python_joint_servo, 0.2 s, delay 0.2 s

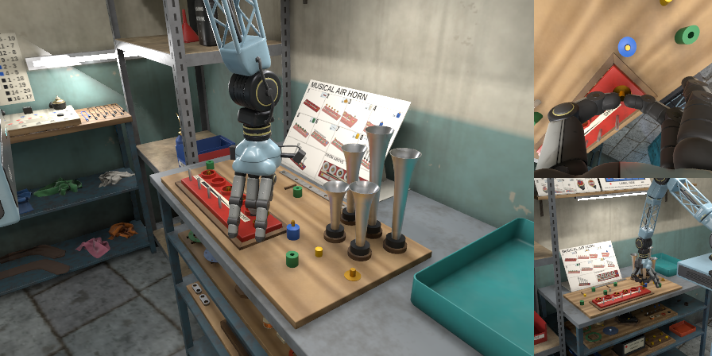R joints -10 48 -2 117 4 15 145, 612 86 81, 0 0 -100, -77 -64 0, 4, tips 0 -16 158, 30 103 172, 0 11 160, -30 103 173. Torso joints 709. Base. Camera 210 -593 523, 48 77 -42, 84 -54 -4
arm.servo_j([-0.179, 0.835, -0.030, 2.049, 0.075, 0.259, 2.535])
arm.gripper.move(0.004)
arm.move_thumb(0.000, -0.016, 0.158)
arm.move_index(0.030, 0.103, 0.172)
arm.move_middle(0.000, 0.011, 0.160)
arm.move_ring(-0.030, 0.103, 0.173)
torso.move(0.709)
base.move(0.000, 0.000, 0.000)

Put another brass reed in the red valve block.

arm.servo_j([-0.280, 0.868, -0.025, 1.980, 0.061, 0.300, 2.584])
arm.gripper.move(0.000)
arm.move_thumb(0.000, -0.011, 0.155)
arm.move_index(0.030, 0.094, 0.177)
arm.move_middle(0.000, 0.003, 0.156)
arm.move_ring(-0.030, 0.097, 0.176)
